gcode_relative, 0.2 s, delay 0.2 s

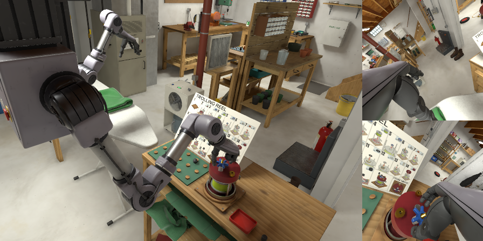R 520 -369 183, 0 1 -100, 94 -33 -1, 58, tips 15 9 124, 24 83 126, 5 81 125, -11 40 62, -27 37 56. L 593 425 416, 0 0 -100, -100 0 0, 96, tips 15 12 123, 26 -105 124, 5 -106 125, -16 -106 122, -40 -102 103. Base. Camera -147 -771 805, 61 61 -51, 73 -68 7

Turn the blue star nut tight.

T1 G91 G1 X0.0 Y0.0 Z0.0 A0.0 B0.0 C0.0 S60.2
T1 M100 (index) 0.0 -2.6 0.3
T1 M100 (little) 0.2 -0.2 1.2
